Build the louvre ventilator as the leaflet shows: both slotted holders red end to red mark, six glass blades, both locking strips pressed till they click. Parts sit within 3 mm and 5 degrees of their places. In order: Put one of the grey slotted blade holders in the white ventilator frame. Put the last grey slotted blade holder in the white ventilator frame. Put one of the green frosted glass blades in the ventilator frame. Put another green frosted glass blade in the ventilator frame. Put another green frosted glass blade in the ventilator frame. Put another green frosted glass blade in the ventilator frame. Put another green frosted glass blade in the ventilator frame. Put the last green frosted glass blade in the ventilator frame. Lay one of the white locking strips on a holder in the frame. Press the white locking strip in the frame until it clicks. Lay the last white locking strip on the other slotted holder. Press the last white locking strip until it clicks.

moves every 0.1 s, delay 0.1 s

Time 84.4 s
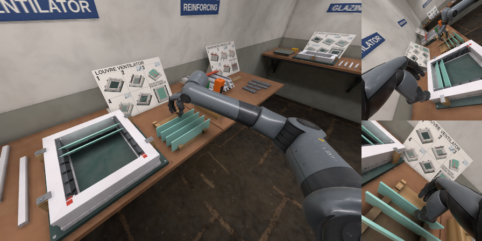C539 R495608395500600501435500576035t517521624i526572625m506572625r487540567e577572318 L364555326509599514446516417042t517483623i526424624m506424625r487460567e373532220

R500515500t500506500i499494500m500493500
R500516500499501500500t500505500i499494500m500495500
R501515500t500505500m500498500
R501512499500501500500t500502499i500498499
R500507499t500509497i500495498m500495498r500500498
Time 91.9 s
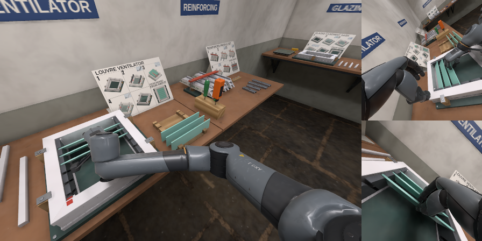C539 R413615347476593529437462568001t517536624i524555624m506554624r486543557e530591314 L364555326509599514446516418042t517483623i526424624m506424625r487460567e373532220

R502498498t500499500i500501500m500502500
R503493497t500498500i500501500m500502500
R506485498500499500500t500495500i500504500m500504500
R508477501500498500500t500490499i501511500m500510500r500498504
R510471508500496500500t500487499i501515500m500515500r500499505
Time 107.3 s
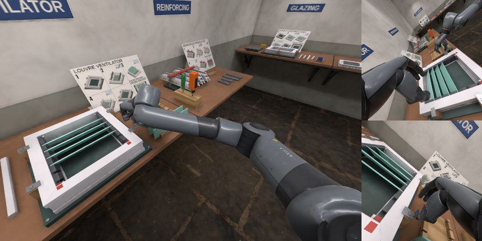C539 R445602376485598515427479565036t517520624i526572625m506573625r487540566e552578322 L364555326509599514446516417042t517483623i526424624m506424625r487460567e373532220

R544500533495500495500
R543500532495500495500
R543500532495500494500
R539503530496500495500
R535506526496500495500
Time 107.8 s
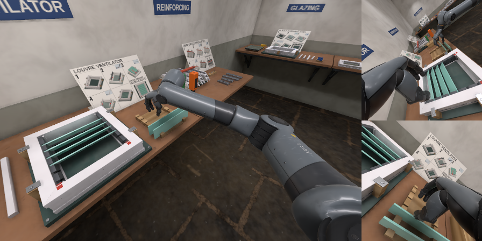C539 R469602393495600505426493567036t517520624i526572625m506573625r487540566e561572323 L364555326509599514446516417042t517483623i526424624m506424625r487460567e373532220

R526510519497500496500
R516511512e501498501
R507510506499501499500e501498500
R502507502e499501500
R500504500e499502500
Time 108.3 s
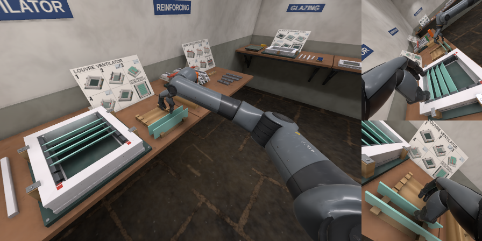C539 R482608402500600500426500567036t517520624i526572625m506573625r487540566e562570323 L364555326509599513446516417042t517483623i526424624m506424625r487460567e373532220

hold
hold
hold
hold
R500505499t500506500i499494500m500494500
R499510499t500512500i499489500m500489500
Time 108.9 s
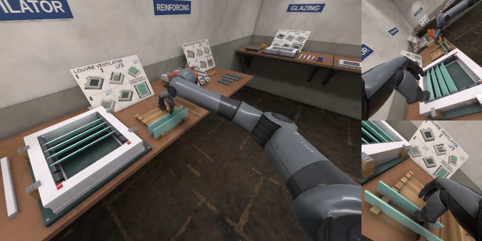C539 R482609402500600500426500568033t517521624i526571625m506572625r487540566e562571323 L364555326509599514446516417042t517483623i526424624m506424625r487460567e374532220

R499514499t501508499i500496499m500497499
R499515500500501500500t500501500i500498500m500499500
R499515499t500503500i500497500m500496500
R500512499t500507498i500495499m500495499r500500499
R500506500t502520494i499489497m500490496r500500497
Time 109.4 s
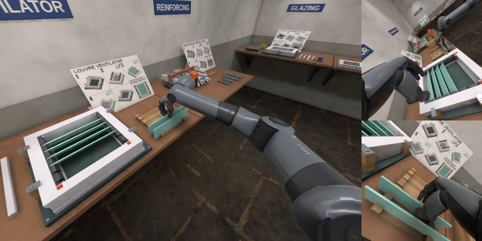C539 R482617401500600500427500568015t517531623i525562625m506563624r487540566e562574322 L364555326509599514446516417042t517483623i526424624m506424625r487460567e374532220

Rt500499500i500499500m500499500r500500501
Rt500504499i500497500m500497500r500501500
Rt501507497i500495498m500496499r500500498
Rt501512496i499493498m500494498
Rt502518493i499490496m500491496r500500497
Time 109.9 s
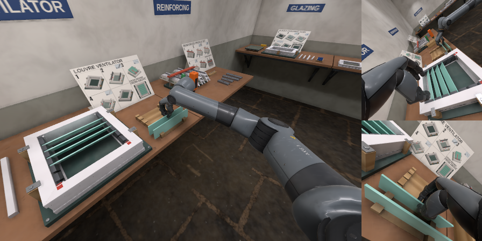C539 R482617401500600500427500568002t517540621i524557623m506558623r487540564e562574322 L364555326509599514446516417042t517483623i526424624m506424625r487460567e374532220

Rt503521491i499488495m500490495r500500497
R500495499t503521491i499487495m500489495
R500489499r500500497
R498479497501500500500r500500497
R496471493501500501500t503522490i499486495m500488495
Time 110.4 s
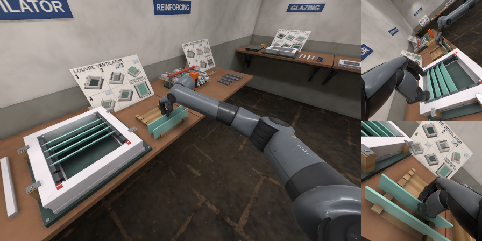C539 R481613401500600500427500568000t517541621i524557624m506557623r487540559e562573322 L364555326509599513446516417042t517483623i526424624m506424625r487460567e374532220

R489466486502500502500r500501498
R483466479502500502500
R477469472503500503500
R472472466504499504500i499485494m500488494r500501499e504495500
R469479462505499506500
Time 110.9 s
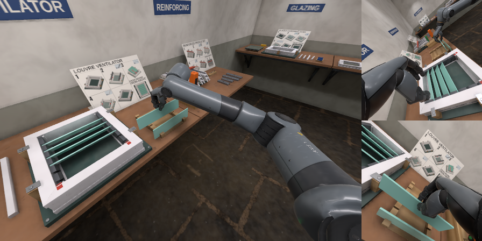C539 R472597391496600505427493568000t517541621i524557624m506556624r487541557e564570322 L364555326509599513446516417042t517483623i526424624m506424625r487460567e374532220

R468486461506499507500
R467493460507498508500
R466498459508498509500
R466501458508498510500
R465502457508498510500
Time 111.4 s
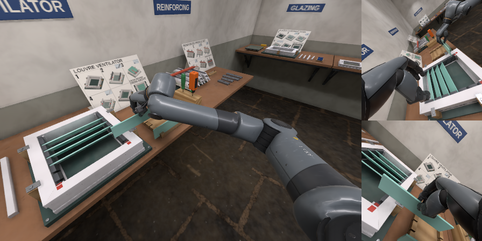C539 R451592368479596520428471563000t517541621i524557624m506556624r487542557e562577321 L364555326509599513446516417042t517483623i526424624m506424625r487460567e373532220

R466503458509498510500
R466503458509498510500
R465502458509498510500e479524491
R466502458509499510500e476523490
R468504460509499510500e476524488
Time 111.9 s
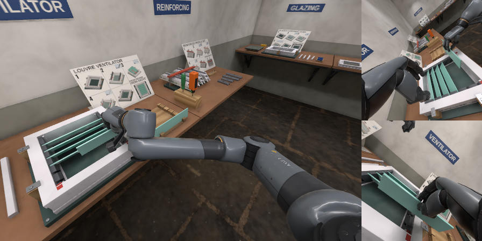C539 R433593348463587533433451555000t517541621i524557624m506556624r487542557e554589317 L364555326509599513446516417042t517483623i526424624m506424625r487460567e373532220

R470505464508498509500e477523486
R476507472506498507500e482518487
R484509480504499505500e488514490
R492508489503500503500e494509494
R497507497
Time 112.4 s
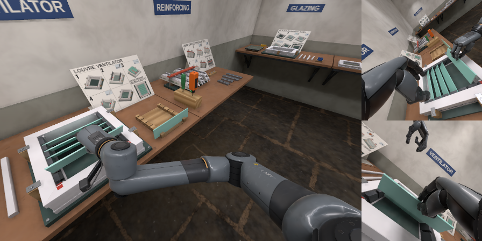C539 R419597333452577542439436547000t517541621i524557624m506556624r487542557e543599311 L364555326509599513446516417042t517483623i526424624m506424625r487460567e374532220

hold
hold
R501499500
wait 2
R498501502499500500500
R495502503498501500500
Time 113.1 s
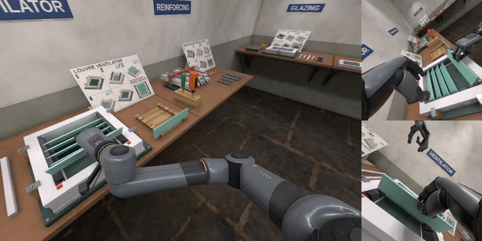C539 R419598333452577543439436547000t517541621i524557624m506556624r487542557e543600310 L364555326509599514446516417042t517483623i526424624m506424625r487460567e374532220

R494504503499502500500
R495506503499501500500
R497508503499501499500
R499508501499500499500
R500509499498500498500
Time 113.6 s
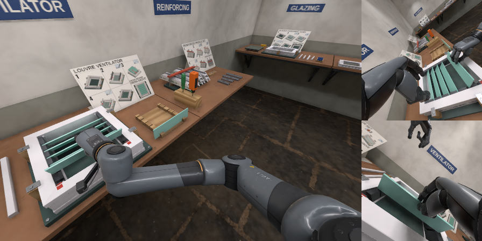C539 R416602334454578542440438550000t517541621i524557624m506556624r487542557e540601309 L364555326509599513446516417042t517483623i526424624m506424625r487460567e374532220

R501509499498500497500
R499510501497500496500
R496511504495500495500
R493510505494500493500
R492510507493500492500
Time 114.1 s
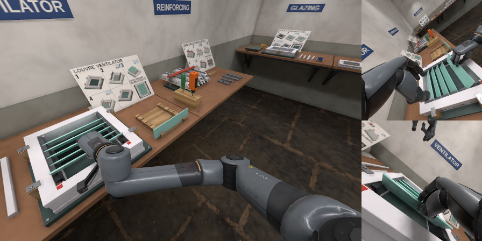C539 R416607335458583537436444553000t517540622i524556624m506556623r487542557e539601309 L364555326509599514446516417042t517483623i526424624m506424625r487460567e373532220

R491510508493500492500
R491511508493500492500
R491511508493500493500
R492511507494500494500e487489503
R494509505496500495500t504526488i499487495m500490495r500501500
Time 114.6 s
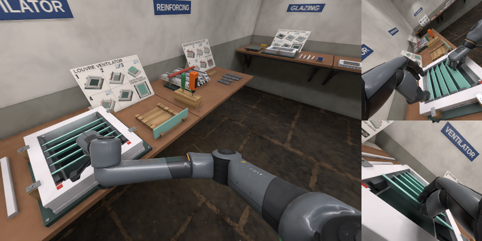C539 R410613340471592525430461559001t517538622i524555624m506555623r487542557e530594312 L364555326509599514446516417042t517483623i526424624m506424625r487460567e374532220

R497507504
R499505502498500498500
hold
hold
R500499500500500500500
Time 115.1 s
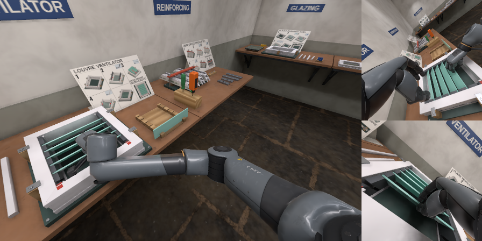C539 R409615341474594523428465560001t517538623i524555624m506556623r486543557e528593312 L364555326509599514446516417042t517483623i526424624m506424625r487460567e373532220

hold
hold
hold
R501501500500500500500t503524489i499490495m500492496
R502503499501500500500t501510496i500496498m500497498
R502503499501500501500t500499500i500501500m500501500
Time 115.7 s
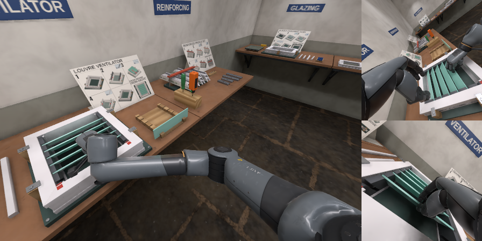C539 R409616341473593524429463560001t517538623i524556624m506556623r486543557e529594312 L364555326509599514446516417042t517483623i526424624m506424625r487460567e374532220

R502502500501500501500m500501500
R502498499t500498500i500501500m500502500
R504494498t500498500i500502500m500502500
R509488499t500495500i500504500m500504500
R516483503t500490500i501511500m500511501r500498504
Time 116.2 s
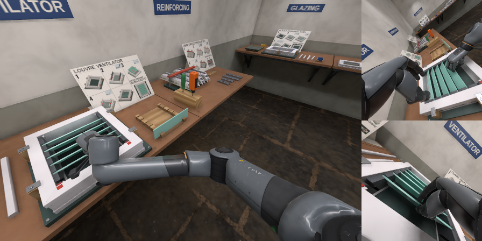C539 R411613340472593525429462560008t517534623i525559624m506559623r486543557e531594312 L364555326509599513446516417042t517483623i526424624m506424625r487460567e374532220

R525481510499500499500t500487500i501513500m500514501r500497506
R532481518498500498500m500510501r500498507
R536485526497500497500t499494501m500505501r500499506e530488512
R539488530497500497500e532486511
R541491532497501496500
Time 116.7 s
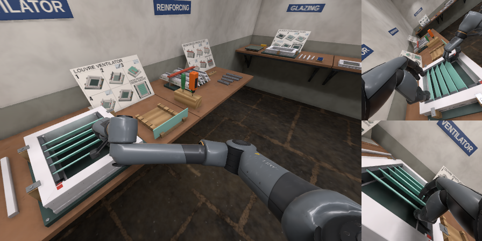C539 R427605349474594522428466561034t517521623i526572624m506572624r487540565e542591316 L364555326509599514446516417042t517483623i526424624m506424625r487460567e374532220

R543494533496501495500r500500501
R543497533495500495500
R542499533495500494500
R542500534495501494500
R542500534495501494500
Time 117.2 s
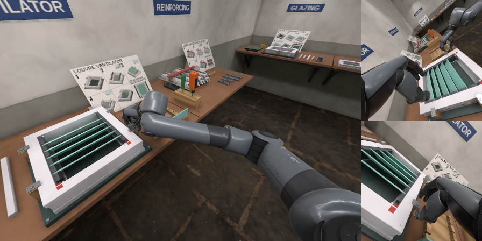C539 R453603368484598514426479564035t517521624i526572624m506572625r487540566e561583319 L364555326509599514446516417042t517483623i526424624m506424625r487460567e373532220

R543500534495501494500
R543499534496501495500e520483501
R543500533496501495500
R542501533495501494500
R538504530495501495500
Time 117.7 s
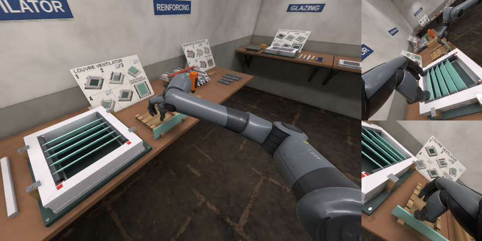C539 R477603386494600504425493566035t517521624i526572624m506572625r487540566e570575319 L364555326509599514446516417042t517483623i526424624m506424625r487460567e373532220

R533507526496501496500
R525510519498500496500
R516511512499500497500
R508510506
R502508502
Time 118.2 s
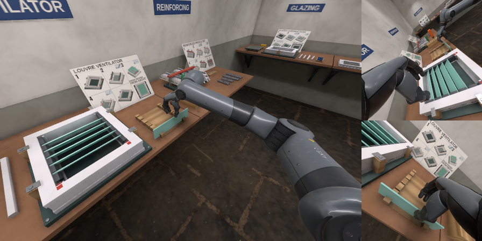C539 R489608395500600500426500567035t517521624i526572624m506572625r487540566e572574319 L364555326509599514446516417042t517483623i526424624m506424625r487460567e373532220

hold
hold
hold
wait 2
R500504500t500507499i500496500m500495500
R499509500500501500500i499490500m500489500
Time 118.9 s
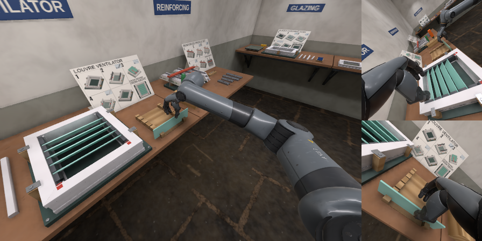C539 R489609395500600500426500567034t517521624i526572624m506572625r487540566e572574319 L364555326509599514446516417042t517483623i526424624m506424625r487460567e373532220

R499513499t500506500m500493500
R499514499500501500500t500504500i500496500m500495500
R500512499i500497500m500498500
R500510500500501500500t500504500m500498500
R500506500t500502499i500499500
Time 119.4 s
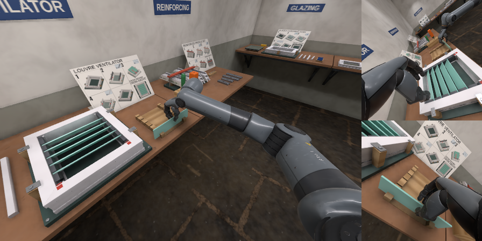C539 R489616395500600500427500568016t517529623i525562624m506562625r487540566e572578318 L364555326509599514446516417042t517483623i526424624m506424625r487460567e373532220

Rt501509498i500496499m500495498r500500499
Rt500501500i500501500m500499500r500500501
Rt501506499i500498499m500497499r500500499
Rt500498501i500500501m500499501r500500501
Rt500502501i500497501m500496501
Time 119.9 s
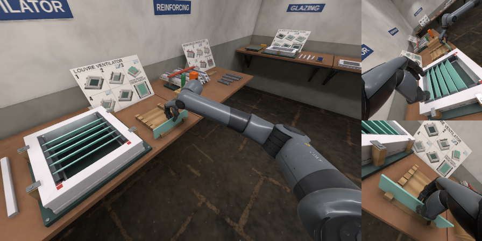C539 R489617395500600500427500568008t517535622i525560624m506559624r487540566e572578318 L364555326509599514446516417042t517483623i526424624m506424625r487460567e373532220

Rm500496501
Rt500503501i500495500m500495500
Rt500505500i499494500m500499500
Rt500505500i499494500
Rt500507498i500497499m500495498r500500499
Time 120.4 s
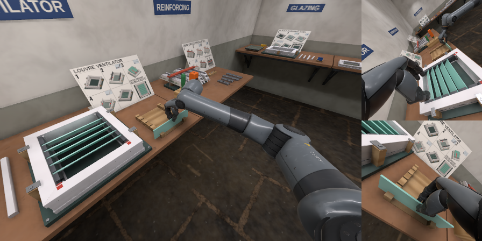C539 R489617395500600500427500568002t517537624i524555626m506556625r487540567e572578318 L364555326509599514446516417042t517483623i526424624m506424625r487460567e373532220

Rt502518493i499492496m500489495r500500497
Rt504528487i499486493m500484492
Rt504530485i499485493m500484491r500500497
R500499499i499484493m500483491r500500497
R500495499r500500497
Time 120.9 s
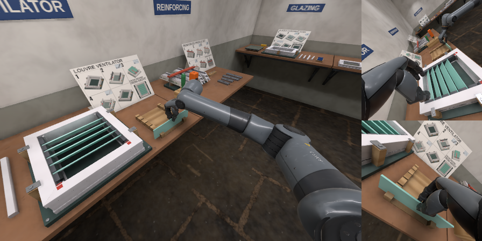C539 R489617394500600500427500568000t516539623i524555625m506554625r487540563e572578318 L364555326509599513446516417042t517483623i526424624m506424625r487460567e374532220

R500488499r500500497
R498478497r500500497
R495471493500500501500
R490467486501500502500r500501498
R483466479502500502500
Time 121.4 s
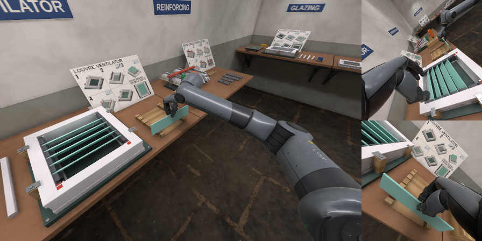C539 R486606391498600501427498568000t517539623i524555625m506554625r487540559e572575319 L364555326509599513446516417042t517483623i526424624m506424625r487460567e373532220

R477469472503500503500e502492501
R472473466504499504500t505529486r500501498
R471480462505499505500
R469486460506499507500
R468493459507499509500
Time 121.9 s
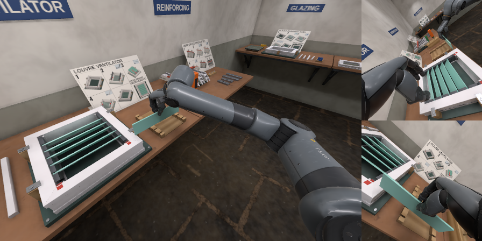C539 R472594376491599509427488567000t517539623i524555625m506553625r487542557e573573319 L364555326509599513446516417042t517483623i526424624m506424625r487460567e374532220

R467498459508498509500
R466501458509498510500
R466501457509498510500
R467502457509498510500
R467502458509499510500
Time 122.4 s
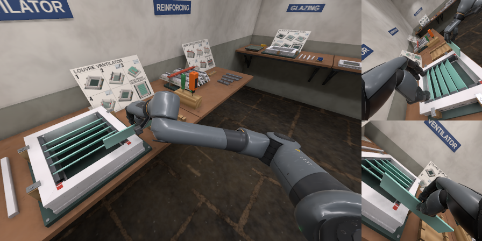C539 R453593354474594524429465561000t517539623i524555625m506553625r487542556e568584317 L364555326509599513446516417042t517483623i526424624m506424625r487460567e374532220

R466503458509499510500e477525492
R466503458509498510500e476523491
R468503460509498510500e475523489
R471504464508499509500e476522488
R477507471506499507500e481518489
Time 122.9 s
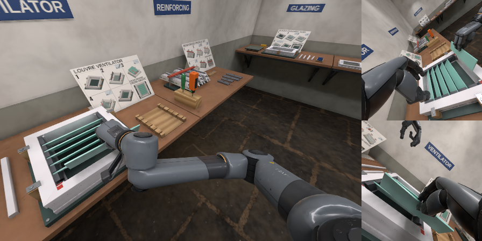C539 R432595330456581539437441551000t517539623i524555625m506553625r487542556e553600311 L364555326509599513446516417042t517483623i526424624m506424625r487460567e374532220

R484508480504499505500
R492508490502499503500
R498506496
R500504499
hold
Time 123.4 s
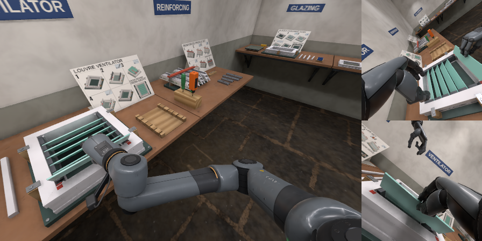C539 R427598325452577542440436548000t517539623i524555625m506553625r487542556e549604308 L364555326509599513446516417042t517483623i526424624m506424625r487460567e374532220

hold
R501499500501500500500
hold
hold
hold
R498501500501500499500
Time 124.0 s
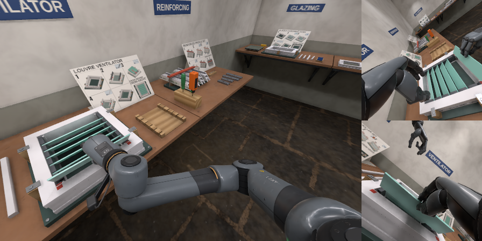C539 R427598325452577543440436547000t517539623i524555625m506553625r487542556e550604307 L364555326509599514446516417042t517483623i526424624m506424625r487460567e373532220

R496504501501500498500
R495506502501499498500
R495508503501499498500
R497508502
R498508501500500499500
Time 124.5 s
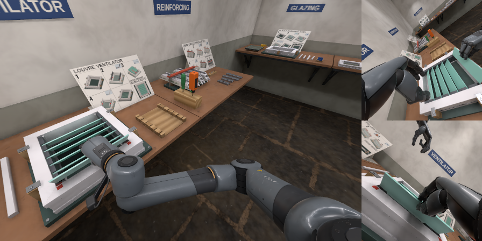C539 R425602326454578543437437546000t517539623i524555625m506553625r487542556e548604308 L364555326509599513446516417042t517483623i526424624m506424625r487460567e374532220

R499509501499500498500
R500509500498500498500
R500509500498500498500
R499508501498500498500
R499507501498500498500e498497502
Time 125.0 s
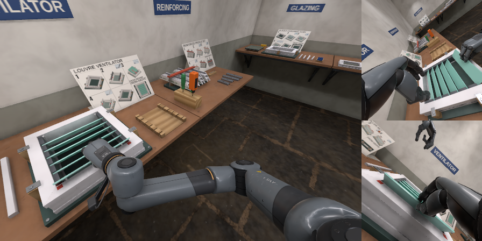C539 R425606326456580541435440547000t517539623i524555625m506553625r487542556e548605307 L364555326509599514446516417042t517483623i526424624m506424625r487460567e374532220

R499505501498500498500
hold
R501502500
hold
hold
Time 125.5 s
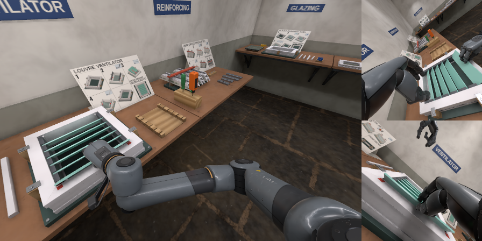C539 R424608327458581540434442548000t517538624i524555625m506553625r487542556e547604308 L364555326509599514446516417042t517483623i526424624m506424625r487460567e374532220

Rt508492500i500499500m500499500
Rt510489499i500499500
Rt511491498
R500503500t511488498i500499499m500499499
R500503500t511482499m500499499
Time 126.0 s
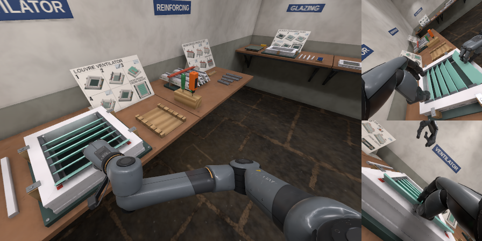C539 R424608327458581540434442548007t529531621i524556625m506554625r487542556e547604308 L364555326509599514446516417042t517483623i526424624m506424625r487460567e373532220

Rt511475500
Rt512479501i500499500
Rt512485501
Rt513488502
Rt513489501
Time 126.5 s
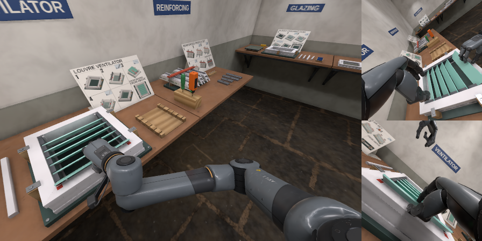C539 R424607327458581540434442548013t544525620i524555625m506553624r487542556e547604308 L364555326509599514446516418042t517483623i526424624m506424625r487460567e373532220

Rt513488500
Rt513487498
Rt513487497
R497508501499500498500t513488497
R495509503498500497500t513489496
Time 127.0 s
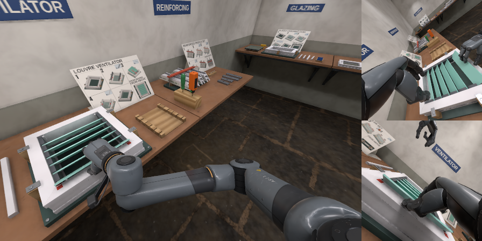C539 R424607327458582539434443549012t559526617i524555625m506553624r487542556e547604308 L364555326509599514446516417042t517483623i526424624m506424625r487460567e373532220

R494511505497500495500t511490497
R492513506497500494500t509491497m500500501
R491514507496501493500t507492498m500501501
R491516508496501492500t513490494m500499500
R490517509497501492500t513490493m500499499
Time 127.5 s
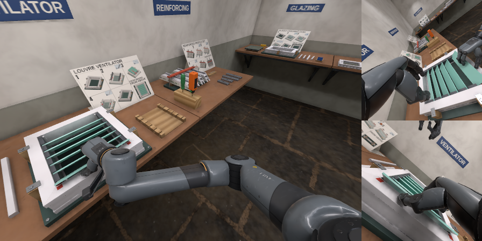C539 R421610330465589530430454554009t576529608i524555625m506554625r487542556e541601311 L364555326509599514446516418042t517483623i526424624m506424625r487460567e373532221

R490518509497500493500t513490493
R490518508498500494500t512492492m500500499
R491517508500501494500t512493491m500499500
R492517507501501495500t511495491m500500501
R492515507501501496500t509499492i500501501m500501501
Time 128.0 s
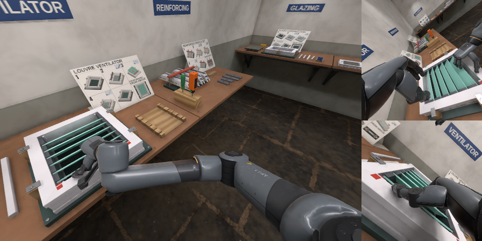C539 R417615333471593523426463557009t596529592i524555625m506553624r487542556e537598311 L364555326509599514446516417042t517483623i526424624m506424625r487460567e373532220

R494511506502501496500t506502493
R496504504502501497500t503504495i500501500
R502490498t502506495i500498499
R509477492t507502489m500499499e504491507
R512473490t507501488
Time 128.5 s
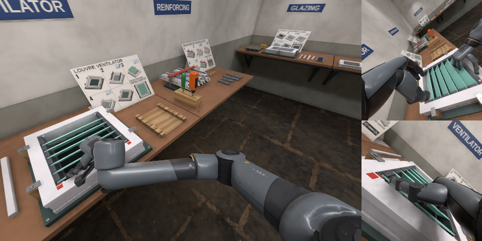C539 R418613333475594523426465557004t607534578i524555625m506554625r487542556e536596312 L364555326509599513446516417042t517483623i526424624m506424625r487460567e374532220

R511478491
R506488495t502499497m500499500
R501496498
hold
hold
